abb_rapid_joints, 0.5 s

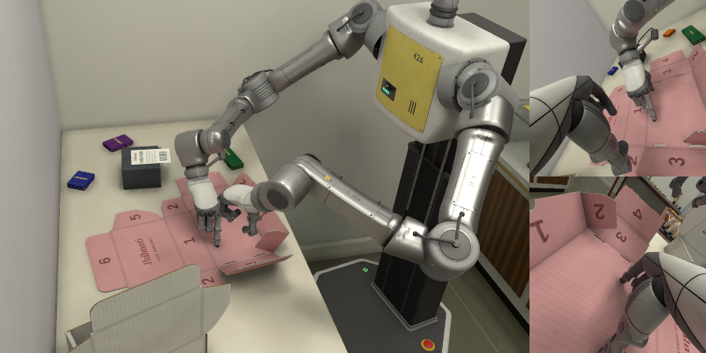R joints 43 27 -45 84 74 -67 -44, 637 -54 14, 2 1 -100, 3 100 1, 74, tips 9 -12 132, 17 110 135, 7 47 80, -11 44 71. L joints 41 45 -40 110 69 -59 -7, 635 109 164, 8 -15 -99, -44 88 -17, 28, tips 15 -20 122, 17 -82 124, 7 -47 80, -11 -44 72. Torso joints 775. Base. Camera 1066 1034 1037, -39 -72 -58, -90 43 7
T_ROB_R: MoveAbsJ [43.2,27.3,-45.3,84.3,74.1,-66.9,-44.2], vmax, fine, tool0;
T_ROB_R: g_MoveTo 74.2;
T_ROB_R: Set_thumb [8.6,-11.7,131.7];
T_ROB_R: Set_index [16.5,110.2,134.8];
T_ROB_R: Set_middle [6.6,47.1,80.4];
T_ROB_R: Set_ring [-10.8,43.9,71.2];
T_ROB_L: MoveAbsJ [41.3,45.0,-40.4,110.2,68.5,-58.7,-6.9], vmax, fine, tool0;
T_ROB_L: g_MoveTo 28.3;
T_ROB_L: Set_thumb [14.6,-19.8,122.3];
T_ROB_L: Set_index [16.9,-81.6,123.6];
T_ROB_L: Set_middle [7.0,-47.1,80.1];
T_ROB_L: Set_ring [-11.1,-43.8,71.6];
Set_torso [774.7];
Set_base [0.0,0.0,0.0];

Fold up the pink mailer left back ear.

T_ROB_R: MoveAbsJ [42.7,26.7,-46.1,82.7,73.6,-66.5,-44.6], vmax, fine, tool0;
T_ROB_R: g_MoveTo 59.4;
T_ROB_R: Set_thumb [9.5,-5.2,133.0];
T_ROB_R: Set_index [18.2,97.3,137.8];
T_ROB_R: Set_middle [6.2,46.7,80.5];
T_ROB_R: Set_ring [-10.9,43.4,71.8];
T_ROB_L: MoveAbsJ [45.1,37.8,-42.7,89.0,65.1,-53.8,-10.4], vmax, fine, tool0;
T_ROB_L: g_MoveTo 28.4;
T_ROB_L: Set_thumb [14.9,-20.0,122.4];
T_ROB_L: Set_index [16.9,-81.7,123.6];
T_ROB_L: Set_middle [7.0,-47.1,80.0];
T_ROB_L: Set_ring [-11.1,-44.1,71.3];
Set_torso [773.5];
Set_base [-0.1,0.0,0.0];
